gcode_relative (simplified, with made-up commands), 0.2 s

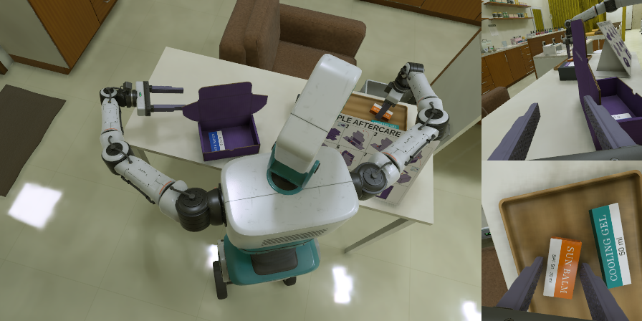R 468 -620 23, 0 0 -100, -70 71 0, 59. L 561 246 161, 1 -98 -21, -100 -1 0, 70. Base. Camera -212 207 1165, 42 -12 -90, -18 -98 5

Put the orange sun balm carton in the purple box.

T1 G91 G1 X0.1 Y0.0 Z-0.8 A0.0 B0.0 C0.0 S56.0
